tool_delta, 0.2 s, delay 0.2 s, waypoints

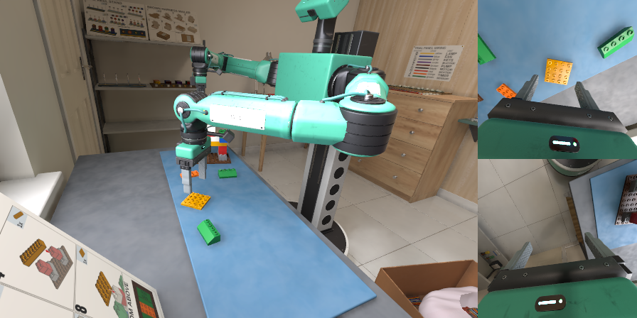R -176 209 1137, -1 100 1, 24 1 -97, 110. L -102 326 565, 1 100 0, -31 0 -95, 76. Base. Camera 401, 3 40 91, 100 -6 0

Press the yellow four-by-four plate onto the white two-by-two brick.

R500500500500500500500 L500500525499500499500 B501500499
